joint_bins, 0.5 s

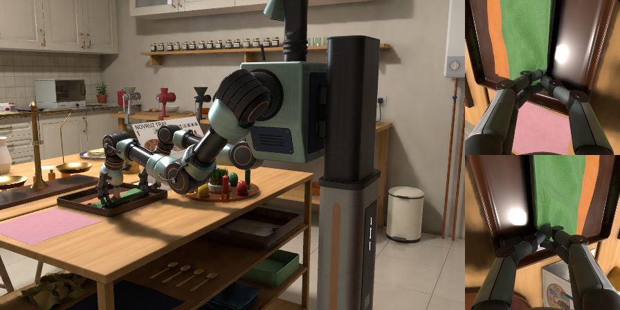R joints 40 -13 65 -5 -81 4, 702 -100 799, 41 13 -90, 91 0 41, 0, tips 0 -5 144, 12 5 146, -12 4 143. L joints 40 -13 65 -5 -81 4, 702 96 799, 41 -13 -90, -91 0 -41, 0, tips 0 7 146, 12 -7 147, -12 -5 146. Torso joints 627. Base. Camera -455 1127 1226, 52 -83 -18, -85 -53 0

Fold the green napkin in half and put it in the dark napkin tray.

130 128 126 127 122 129 0 128 128 128 128 128 128 128 128 128 130 128 126 128 123 129 0 128 128 128 128 128 128 128 128 128 128 128 128 128
